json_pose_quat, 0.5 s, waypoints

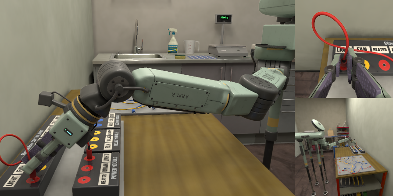R 958 392 83, 72 0 -70, 0 -100 0, 12. Base. Camera 768 894 357, -9 -96 -27, -100 9 0
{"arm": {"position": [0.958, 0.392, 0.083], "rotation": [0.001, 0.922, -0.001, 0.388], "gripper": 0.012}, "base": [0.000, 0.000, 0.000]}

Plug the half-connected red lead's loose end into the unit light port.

{"arm": {"position": [0.957, 0.392, 0.062], "rotation": [0.002, 0.912, -0.001, 0.410], "gripper": 0.007}}
